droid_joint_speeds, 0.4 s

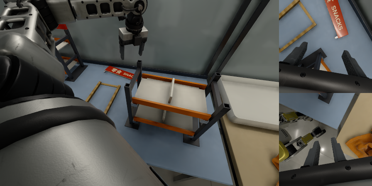R joints 92 53 -78 120 -72 93 1, 348 -153 283, -11 20 -97, 91 -36 -18, 28. L joints 111 73 -110 100 -93 94 98, 419 432 245, 0 18 -98, 95 -30 -5, 84. Torso joints 443. Base. Head 45 49. Camera 95 55 533, 46 46 -75, 71 -71 0

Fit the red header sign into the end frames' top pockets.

[0.00, 0.00, 0.00, 0.00, 0.00, 0.00, 0.00, 0.74, -0.39, -0.11, -0.11, -0.72, -0.16, -0.41, 0.10, 0.23, -0.001, 0.000, 0.000, 0.000, 0.00, 0.00]
